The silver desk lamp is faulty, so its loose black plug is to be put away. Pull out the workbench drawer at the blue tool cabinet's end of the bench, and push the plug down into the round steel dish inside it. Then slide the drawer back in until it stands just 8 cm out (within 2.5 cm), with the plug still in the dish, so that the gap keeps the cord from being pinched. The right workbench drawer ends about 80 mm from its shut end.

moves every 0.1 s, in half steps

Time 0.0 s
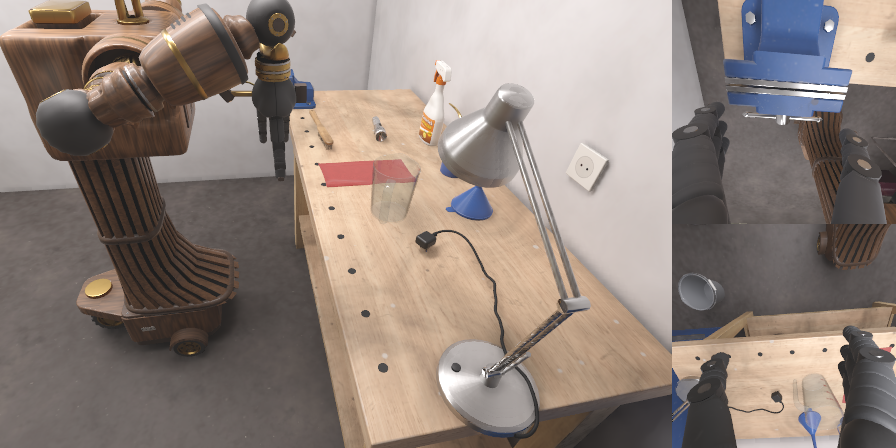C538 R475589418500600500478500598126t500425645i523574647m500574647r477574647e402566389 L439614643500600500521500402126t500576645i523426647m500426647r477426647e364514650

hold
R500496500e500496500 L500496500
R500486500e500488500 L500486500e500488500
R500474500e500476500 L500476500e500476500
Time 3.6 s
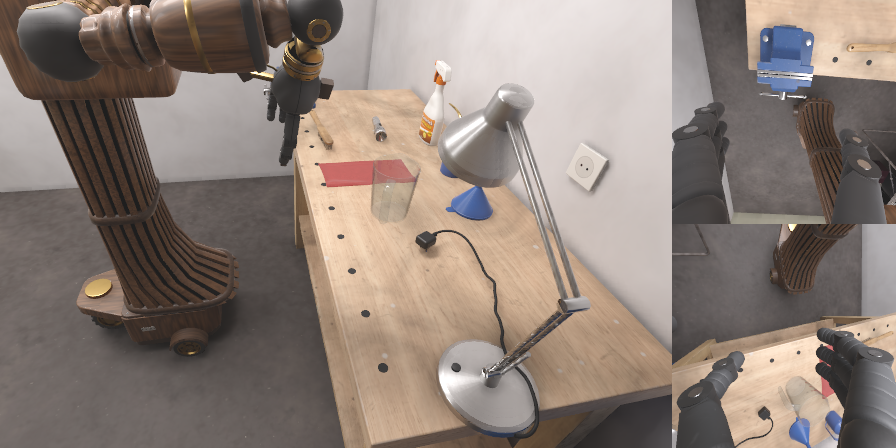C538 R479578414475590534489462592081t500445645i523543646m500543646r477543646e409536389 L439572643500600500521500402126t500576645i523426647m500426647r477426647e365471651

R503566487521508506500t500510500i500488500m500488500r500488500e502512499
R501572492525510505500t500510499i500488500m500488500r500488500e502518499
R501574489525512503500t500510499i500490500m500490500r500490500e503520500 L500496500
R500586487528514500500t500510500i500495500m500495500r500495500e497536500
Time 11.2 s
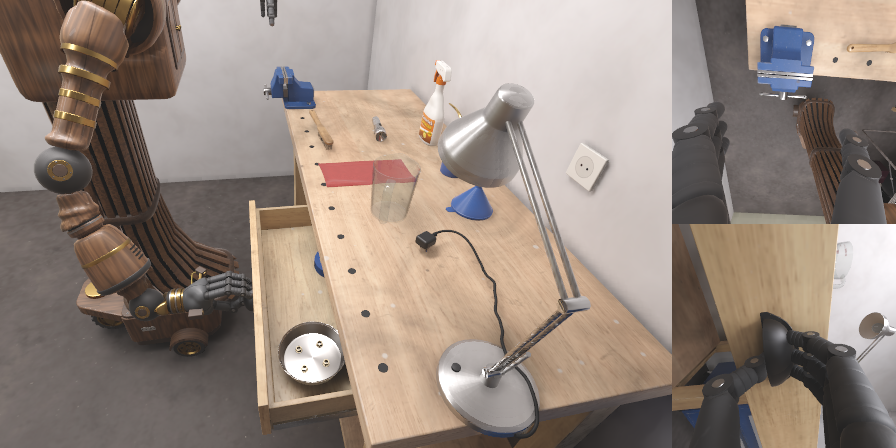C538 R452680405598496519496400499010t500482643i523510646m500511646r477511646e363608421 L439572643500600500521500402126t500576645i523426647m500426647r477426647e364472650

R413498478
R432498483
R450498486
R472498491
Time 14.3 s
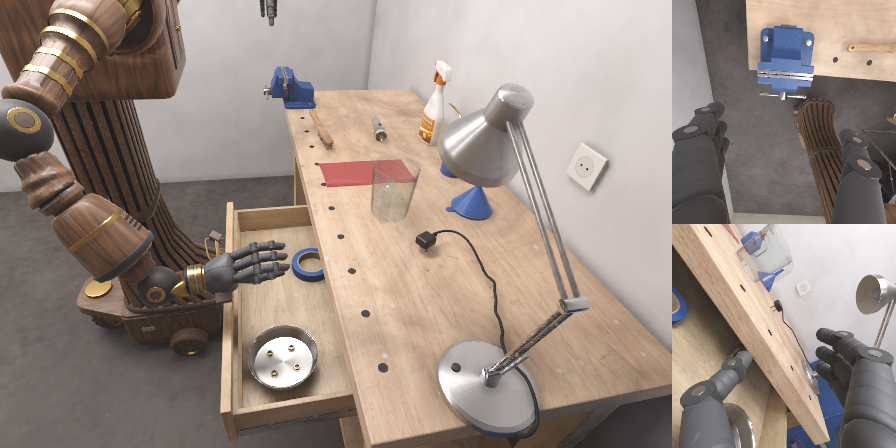C538 R480640393596500529513410458074t500453645i523545646m500545647r477545647e375572392 L439572643500600500521500402126t500576645i523426647m500426647r477426647e364472650

R601478524524516514500
R598474529527514517500
R593470535528510519500
R590466541529508520500
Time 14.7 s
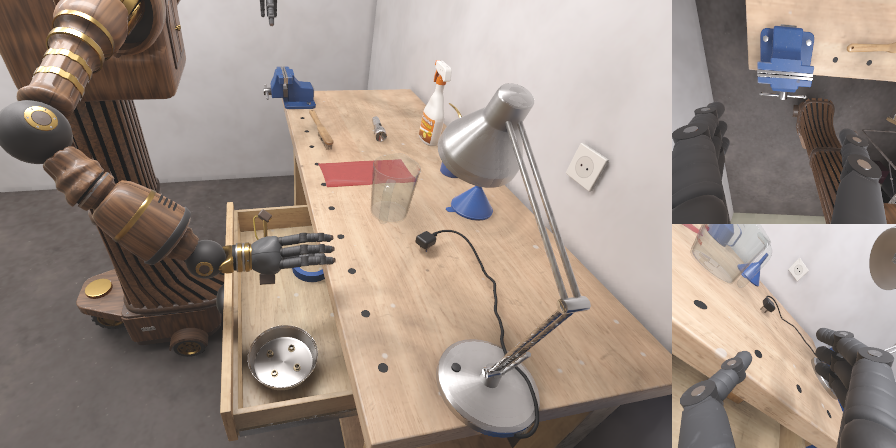C538 R502635399598507520518423439074t500453645i523545646m500545647r477545647e383572392 L439572643500600500521500402126t500576645i523426647m500426647r477426647e364472650

R586464546529506520500
R582464547526506523500
R576472534520508525500
R572480519513508526500
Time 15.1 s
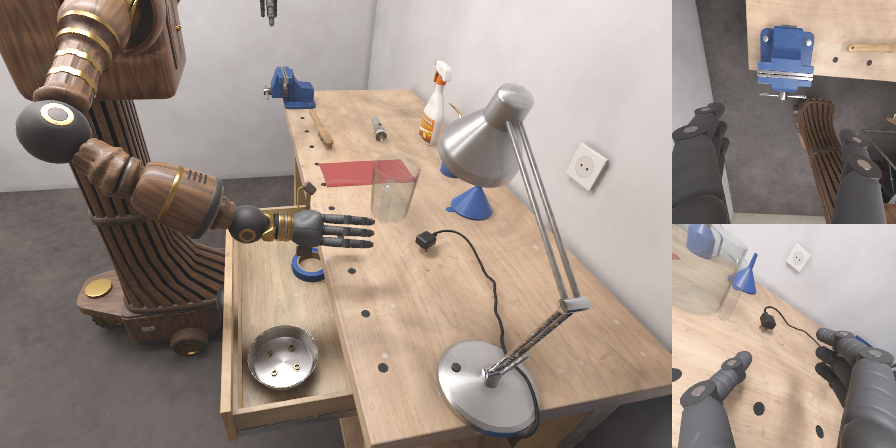C538 R520628408596520517526440424074t500453645i523545646m500545647r477545647e391572392 L439572643500600500521500402126t500576645i523426647m500426647r477426647e364472650

R565488507505506525500
R560494501500506526500
R555500502500502526500
R552500507500498526500
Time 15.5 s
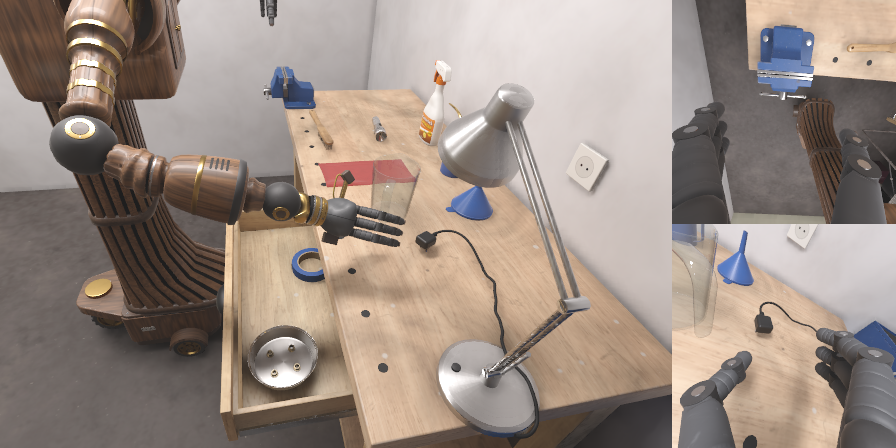C538 R534627409592537514534448422074t500453645i523545646m500545647r477545647e398580397 L439572643500600500521500402126t500576645i523426647m500426647r477426647e364472650

R548498512503494526500
R548498512504492527500
R548498512509492527500
R548500512514492527500
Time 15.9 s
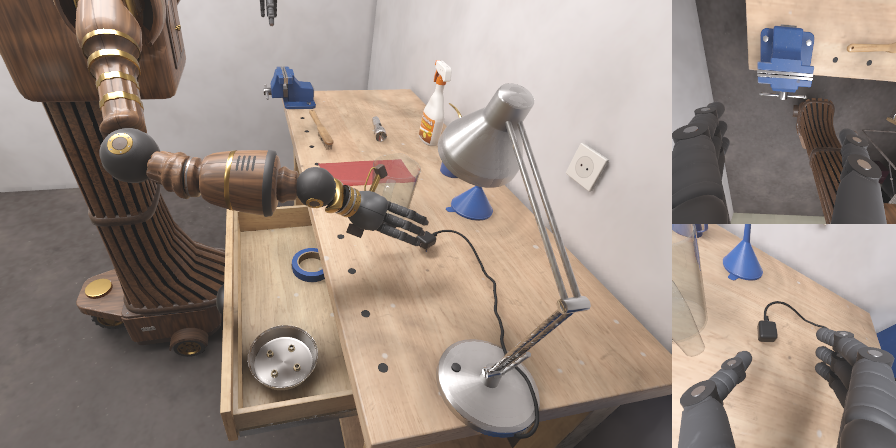C538 R545627412582554521547459422074t500453645i523545646m500545647r477545647e412589407 L439572643500600500521500402126t500576645i523426647m500426647r477426647e364472650

R544506510519494526500
R540512509521496526500
R533512515520498525500
R523508522519496521500
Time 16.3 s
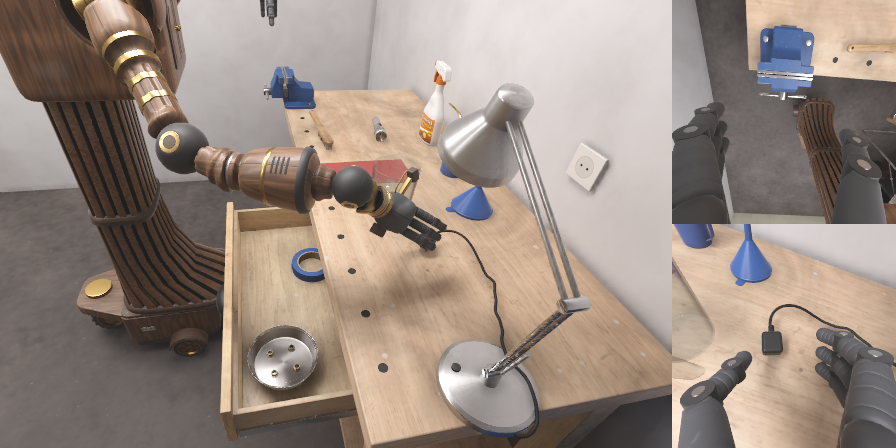C538 R554629415569564534557482420074t500453645i523545646m500545647r477545647e431589419 L439572643500600500521500402126t500576645i523426647m500426647r477426647e364472650

R513504523514496514500
R508500522510498510500
hold
hold
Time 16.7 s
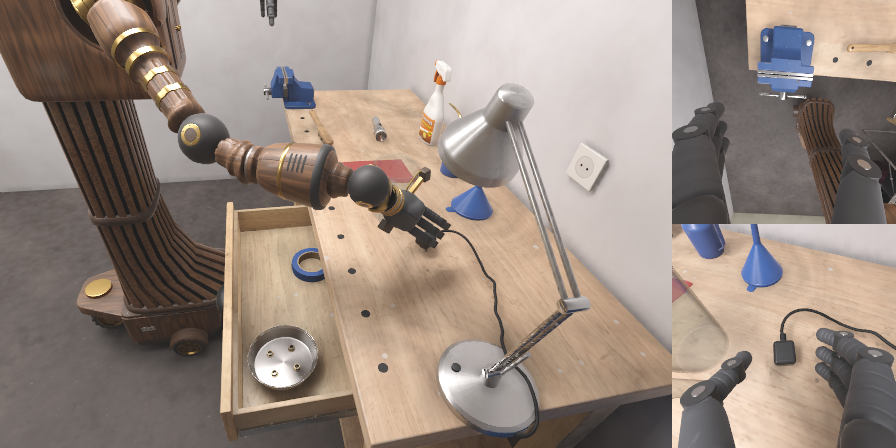C538 R556630420563566541559493420074t500453645i523545646m500545647r477545647e438587424 L439572643500600500521500402126t500576645i523426647m500426647r477426647e364472650

hold
hold
R502520499500498500500t500503500i500495500m500496500r500496500
R503542500t500509500m500495500r500495500
